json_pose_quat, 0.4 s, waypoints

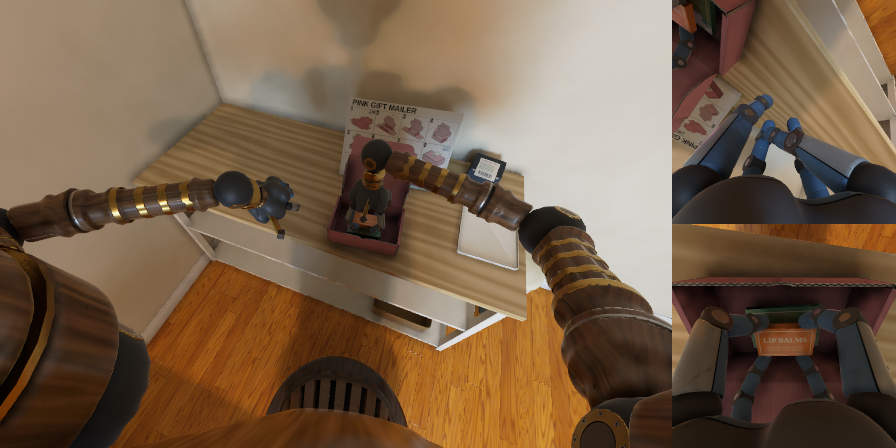R 653 -19 868, -1 0 -100, 79 61 -1, 66, tips 0 -43 178, 43 -1 178, -2 43 178, -45 2 178. L 616 248 947, 55 -14 -83, -80 19 -56, 0, tips 0 -28 160, 32 -5 189, -1 -36 190, -25 -4 188. Base. Head 8 55. Camera 109 12 1609, 57 8 -82, 14 -99 0
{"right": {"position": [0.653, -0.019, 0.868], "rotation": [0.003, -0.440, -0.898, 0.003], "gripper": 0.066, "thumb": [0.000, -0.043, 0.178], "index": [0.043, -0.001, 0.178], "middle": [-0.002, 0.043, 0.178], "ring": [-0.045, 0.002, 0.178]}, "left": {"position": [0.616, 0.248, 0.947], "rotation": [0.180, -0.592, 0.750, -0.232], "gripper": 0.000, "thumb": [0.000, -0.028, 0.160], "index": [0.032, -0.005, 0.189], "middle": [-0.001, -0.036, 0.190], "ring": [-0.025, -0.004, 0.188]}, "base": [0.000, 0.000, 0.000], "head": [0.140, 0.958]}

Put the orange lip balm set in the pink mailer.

{"right": {"position": [0.653, -0.019, 0.850], "rotation": [0.000, -0.440, -0.898, 0.001], "gripper": 0.068, "thumb": [0.000, -0.044, 0.178], "index": [0.044, -0.002, 0.178], "middle": [-0.002, 0.044, 0.178], "ring": [-0.046, 0.002, 0.178]}, "left": {"thumb": [0.000, -0.029, 0.159], "middle": [-0.001, -0.034, 0.189], "ring": [-0.033, -0.004, 0.190]}, "head": [0.143, 0.959]}
